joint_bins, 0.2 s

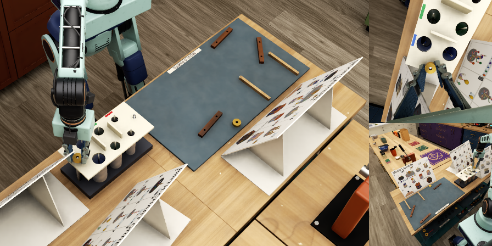R joints 44 45 8 69 -6 66 -171, 501 -389 143, 0 0 -100, 71 70 0, 26. Torso joints 406. Base. Camera 1296 -801 1539, -41 42 -81, 62 78 9

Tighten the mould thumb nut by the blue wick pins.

128 128 128 128 128 128 128 39 128 128 128 128
